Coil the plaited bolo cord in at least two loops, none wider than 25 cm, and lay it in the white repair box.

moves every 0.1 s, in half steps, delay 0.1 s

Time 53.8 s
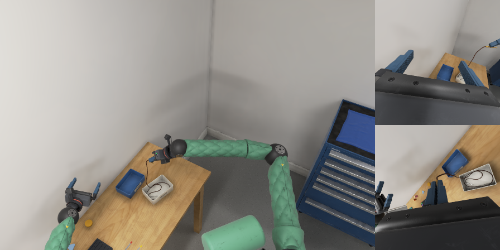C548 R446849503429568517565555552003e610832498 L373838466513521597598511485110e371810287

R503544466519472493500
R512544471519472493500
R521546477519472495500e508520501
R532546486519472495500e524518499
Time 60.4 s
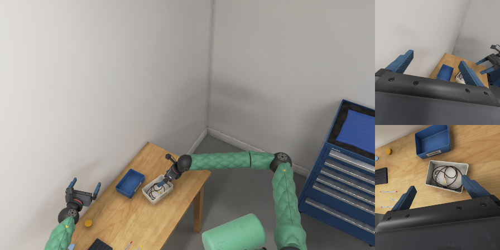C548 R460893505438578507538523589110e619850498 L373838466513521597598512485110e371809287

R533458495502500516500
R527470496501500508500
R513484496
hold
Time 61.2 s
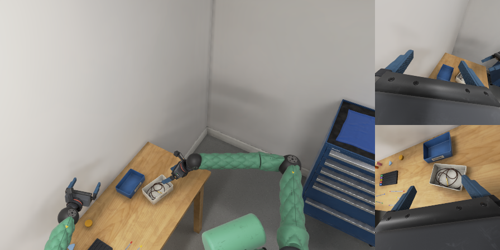C548 R466886505430571507536526590110e631852495 L373838466513521597598511484110e370809287

hold
hold
L502496498
hold
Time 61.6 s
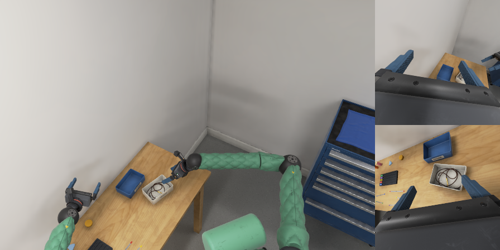C548 R466886505430571507536526590110e631852495 L373838466513521597598511485110e371809287

hold
hold
hold
hold
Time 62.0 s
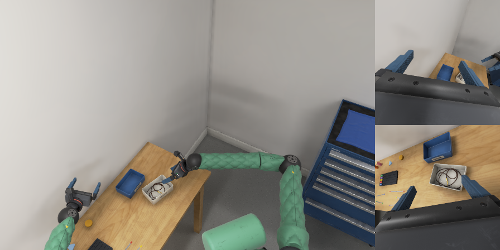C548 R466886505430571507536526590110e631852495 L373838466513521597598511485110e371809287

done
